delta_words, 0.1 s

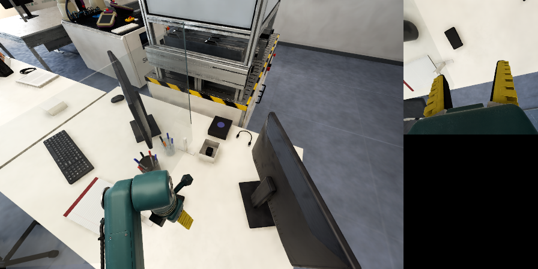R -94 546 109, 0 100 0, 90 0 -43, 92. Base. Camera 835, 0 78 63, 100 0 0

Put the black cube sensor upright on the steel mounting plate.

R right 0 tipaway 0 B562500500
